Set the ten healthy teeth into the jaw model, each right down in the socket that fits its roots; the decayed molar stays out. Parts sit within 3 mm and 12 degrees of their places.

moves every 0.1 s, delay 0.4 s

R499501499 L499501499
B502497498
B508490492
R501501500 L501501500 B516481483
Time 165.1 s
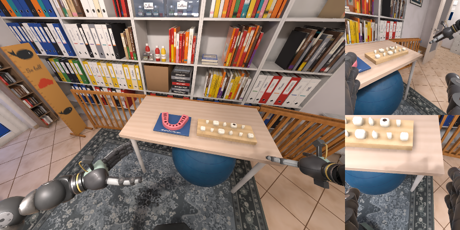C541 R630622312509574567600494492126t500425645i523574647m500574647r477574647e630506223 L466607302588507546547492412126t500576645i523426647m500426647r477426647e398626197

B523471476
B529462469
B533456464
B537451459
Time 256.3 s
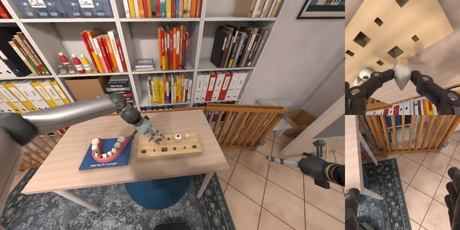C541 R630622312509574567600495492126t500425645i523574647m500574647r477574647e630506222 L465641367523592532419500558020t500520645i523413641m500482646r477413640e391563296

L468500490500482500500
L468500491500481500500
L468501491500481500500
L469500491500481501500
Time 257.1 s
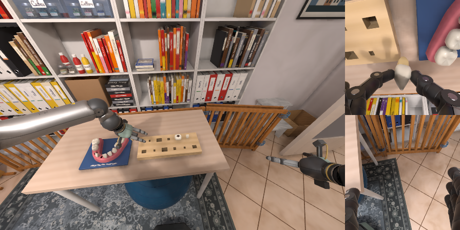C541 R630622312509574567600494492126t500425645i523574647m500574647r477574647e630506222 L437641359503592539400501506020t500520645i523413641m500482646r477413640e379562285

L469500491500482500500e493492492
Re498498499 L468500491500482501500e495485494
L468500491500481501500e497482496
L469500491500481500500e497483496
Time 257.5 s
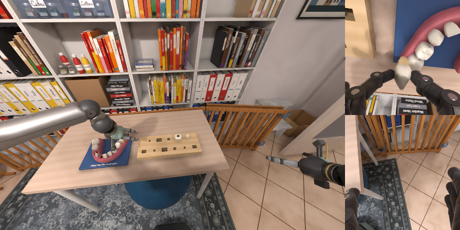C541 R630622312509574567600494492126t500425645i523574647m500574647r477574647e630506222 L424641356491592538403501477020t500520645i523413641m500482646r477413640e375562281

L469500491500481500500e497486495
L467500491500481500500e498484496
L464501490500483501500e496487493
L461502490500484501500e494493490
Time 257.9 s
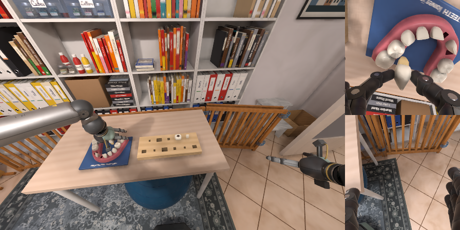C541 R630622312509574567600494492126t500425645i523574647m500574647r477574647e630506222 L410641352481592534413500451020t500520645i523413641m500482646r477413640e373556278

L466506490499490500500
L475508493500496500500
L487506495
hold
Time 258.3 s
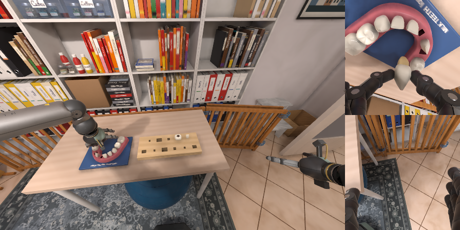C541 R630622312509574567600494492126t500425645i523574647m500574647r477574647e630506222 L395641348472592528429500429020t500520645i523413641m500482646r477413640e371552274

L500500500500500500500
hold
L500501499
hold
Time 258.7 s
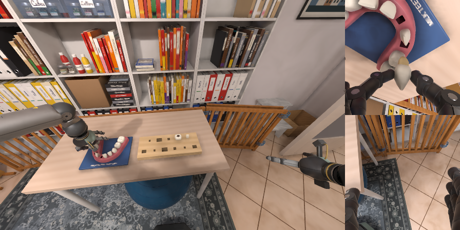C541 R630622312510574567600494492126t500425645i523574647m500574647r477574647e631506222 L386643346471592526434500425020t500520645i523413641m500482646r477413640e369553270

hold
L499508499
L499516498
L499521498501501500500
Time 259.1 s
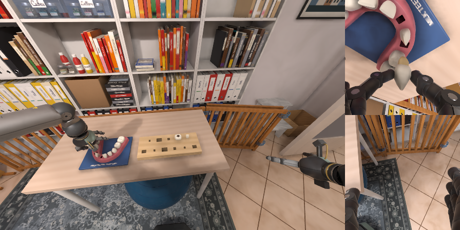C541 R630622312509574567600494492126t500425645i523574647m500574647r477574647e630506222 L386643346471592526434500424020t500520645i523413641m500482646r477413640e369553270

L499522499
L499520499
L500516499
L500513499
L500512499
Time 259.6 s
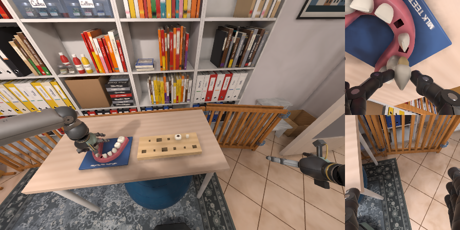C541 R630622312509574567600494492126t500425645i523574647m500574647r477574647e630506222 L385650345471592526434501425020t500520645i523413641m500482646r477413640e369556271

L500511499
L501509499
L500507499
L500505499e501498502
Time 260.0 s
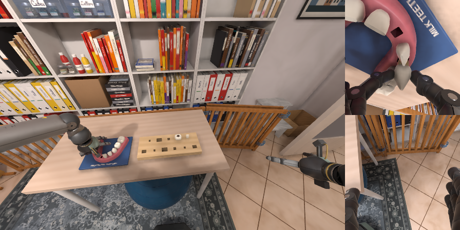C541 R630622312509574567600494492126t500425645i523574647m500574647r477574647e630506222 L385657346471592527434501425020t500520645i523413641m500482646r477413640e369559272

Le501496502
L500502499
hold
hold
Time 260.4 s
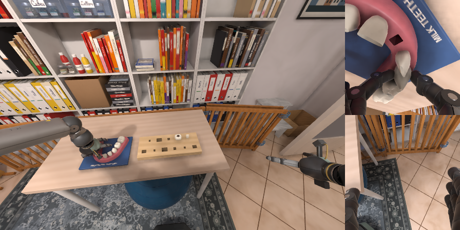C541 R630622312509574567600494492126t500425645i523574647m500574647r477574647e630506222 L385660345471592527434501425020t500520645i523413641m500482646r477413640e370560273

Lt500497499m500504499
L499501499t500501500m500501500
L499500499m500499500
Lt500501500
Lt500501500m500499500
L500499499t500502500m500499500
Lt500505500i500499499m500495500r500499499
L500497500t500508500i500492495m500492500r500492495
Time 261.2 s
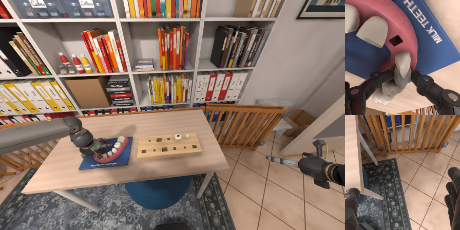C541 R630622312509574567600494492126t500425645i523574647m500574647r477574647e630506222 L385660345471592527434501425023t500521645i523413641m500480647r477413640e370559273

L500493500t500510500i500488492m500491500r500489492
L501488500i500489492r500489492
L506479500500501500500i500493494r500492494
L514473502500503500500i500496496r500495496
L529478506500507500500i500496496
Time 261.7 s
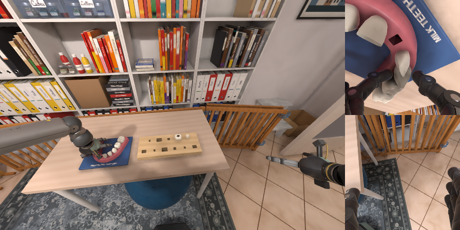C541 R630622312509574567600494492126t500425645i523574647m500574647r477574647e630506222 L385659346471592527434501425034t500526645i523408638m500474647r477408638e370558272

L542487509500513500500i500497498r500499499e511491516
L545494510500517500500i500498498e512492517
L541499508500518500500i500496496e510497514
L539501507500518500500e510498513
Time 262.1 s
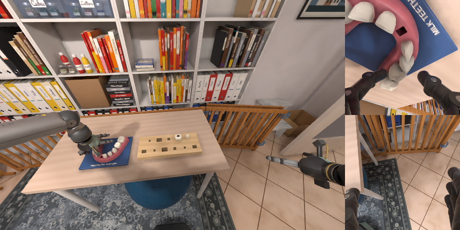C541 R630622312510574567600494492126t500425645i523574647m500574647r477574647e630506222 L390649346472592528431501427045t500532645i523402633m500470647r477398630e370555273

L539502508500519499500e510499513
L539502508500519499500e510499512
L539502508501519499500e511497513
L539501508501519500500e513498515
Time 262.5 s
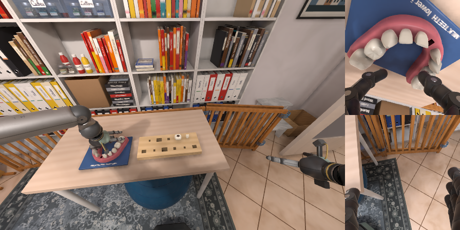C541 R630622312509574567600494492126t500425645i523574647m500574647r477574647e630506222 L408646351479592534416501446045t500533645i523400631m500470647r477398629e375553280

L539501508501519500500e513499514
L539502508500519499500
L540502508500519499500
L539501509501519500500
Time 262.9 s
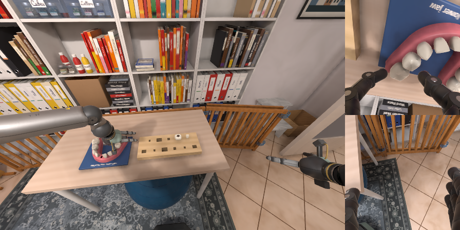C541 R630622312509574567600494492126t500425645i523574647m500574647r477574647e630506222 L426647355490592539404501472045t500533645i523398629m500470647r477398629e380553286

L538501509501519500500
L539501508501519499500e517498514
L538501508500519499500e519496514
L539501508500519499500
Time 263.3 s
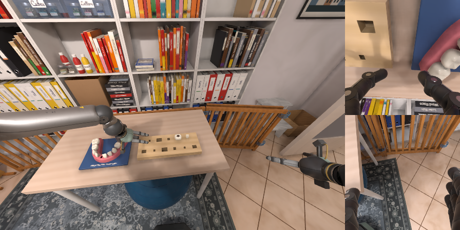C541 R630622312509574567600494492126t500425645i523574647m500574647r477574647e630506222 L443647359501592540400501501045t500533645i523398629m500470647r477398629e387554293

L539501508501519499500
L539500509501519499500
L538502508500519500500
L538502508501519500500
